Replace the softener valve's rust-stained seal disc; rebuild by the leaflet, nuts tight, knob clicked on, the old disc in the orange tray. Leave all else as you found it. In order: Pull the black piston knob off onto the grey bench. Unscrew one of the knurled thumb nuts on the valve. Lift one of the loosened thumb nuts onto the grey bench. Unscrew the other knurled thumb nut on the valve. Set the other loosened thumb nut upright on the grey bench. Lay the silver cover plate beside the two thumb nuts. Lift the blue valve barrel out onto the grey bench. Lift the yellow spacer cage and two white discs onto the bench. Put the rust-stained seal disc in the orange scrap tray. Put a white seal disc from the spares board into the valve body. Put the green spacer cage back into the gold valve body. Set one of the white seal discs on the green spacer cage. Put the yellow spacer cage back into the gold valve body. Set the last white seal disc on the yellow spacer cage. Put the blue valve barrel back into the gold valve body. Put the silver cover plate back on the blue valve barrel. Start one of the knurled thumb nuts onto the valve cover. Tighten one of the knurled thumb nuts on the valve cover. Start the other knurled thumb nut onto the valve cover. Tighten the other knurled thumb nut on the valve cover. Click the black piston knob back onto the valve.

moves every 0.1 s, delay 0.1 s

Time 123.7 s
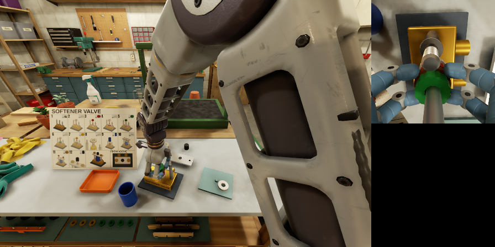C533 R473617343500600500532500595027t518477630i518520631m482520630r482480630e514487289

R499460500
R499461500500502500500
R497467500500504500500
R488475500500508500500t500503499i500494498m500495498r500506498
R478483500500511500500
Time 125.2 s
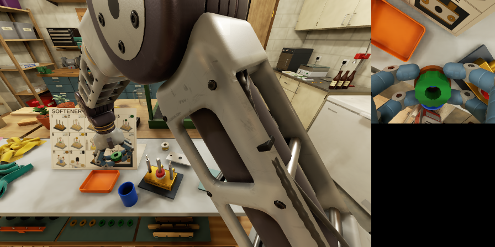C533 R428605343500600500588500548026t518478630i518519630m482519630r482480630e490500291

R460527500500521501500
R463529500500521501500
R468532500500520500500
R475533500500519501500
R484528500500515501500t500503499i500494497m500495498r500506498
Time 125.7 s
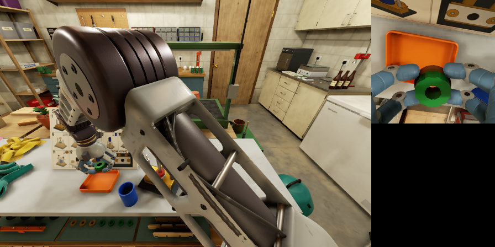C533 R409620343501600500599499512026t518478630i518519630m482519630r482480630e476516295

R493521501501510501500t500502499i500495498m500496499r500505498
R497512500501505500500m500497499
R500504500500502500500
R500500500
hold
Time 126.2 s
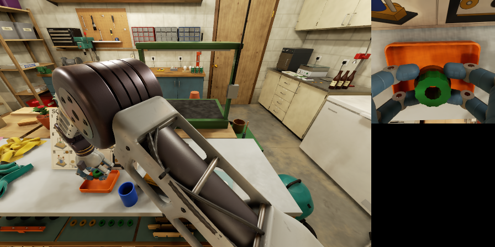C533 R406628343500600500600500499026t518477630i518520630m482519630r482480630e473520296

R500500499
R500504497
R500510495
R500516496500501500500
R500520498
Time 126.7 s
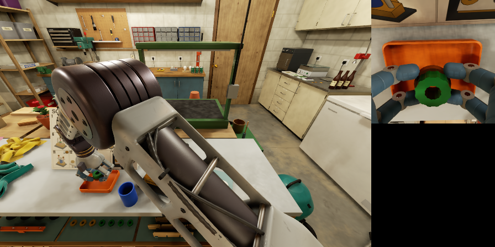C533 R406631342500600500600500499026t518477630i518520630m482519630r482480630e472521296

R500518500
R500513500
R500507500
hold
hold
